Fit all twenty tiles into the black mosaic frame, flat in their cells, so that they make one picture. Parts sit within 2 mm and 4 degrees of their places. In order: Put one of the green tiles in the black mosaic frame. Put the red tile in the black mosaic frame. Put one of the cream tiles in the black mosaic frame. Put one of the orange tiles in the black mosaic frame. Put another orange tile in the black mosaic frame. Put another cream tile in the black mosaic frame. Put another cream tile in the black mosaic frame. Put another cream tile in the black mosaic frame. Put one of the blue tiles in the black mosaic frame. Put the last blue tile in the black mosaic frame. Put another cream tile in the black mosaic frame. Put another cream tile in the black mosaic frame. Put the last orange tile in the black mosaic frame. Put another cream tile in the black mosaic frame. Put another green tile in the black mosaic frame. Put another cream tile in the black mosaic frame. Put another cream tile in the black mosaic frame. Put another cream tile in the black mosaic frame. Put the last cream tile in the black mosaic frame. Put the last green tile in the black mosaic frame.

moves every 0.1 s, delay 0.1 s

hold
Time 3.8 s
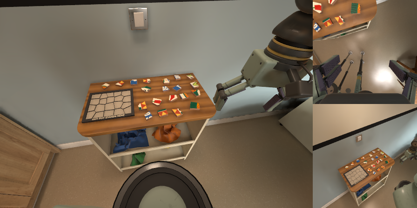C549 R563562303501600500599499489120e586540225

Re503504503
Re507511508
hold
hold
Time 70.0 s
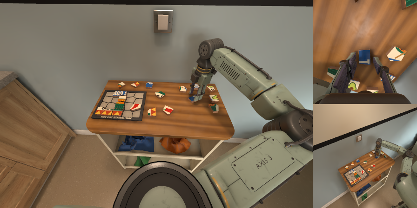C549 R557611368500600500459500591047e588565284

hold
hold
hold
R500505500
R500510499
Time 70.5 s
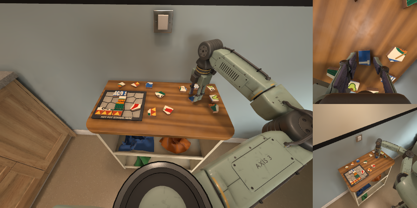C549 R557612368500600500459500591047e588565284

R500510499500499500500
R500507499
R500504499
R500502500500500500485
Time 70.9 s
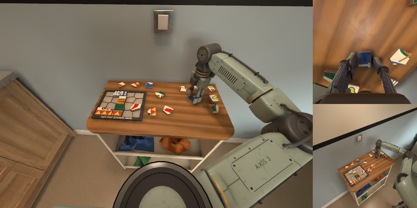C549 R557616367500600500458500591047e589567284

R500501500500501500500
hold
hold
R500498500
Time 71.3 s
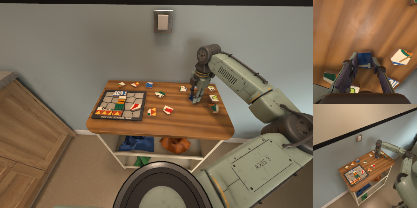C549 R557616367500600500459500591035e589567284

R500491500
R500482501500500500495e498489501
R496479501e497486502
R489480501500501500500
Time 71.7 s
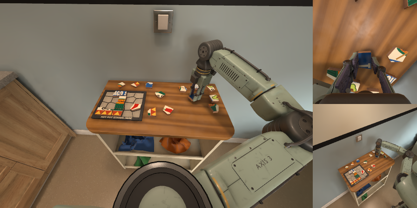C549 R557611367500600500459500591035e589565284

R473486502500504500500
R458493503500506500500e490493518
R449498504500506500500e487492522
R443500505500507500500e484493526
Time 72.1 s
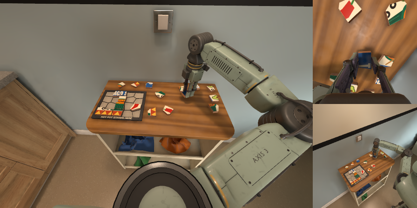C549 R540606369500600500466500594035e584560291

R442500504500507500500e481495529
R441500504500508501500e478494530
R441500504500508501500e475495531
R442500505500507500500e473495531
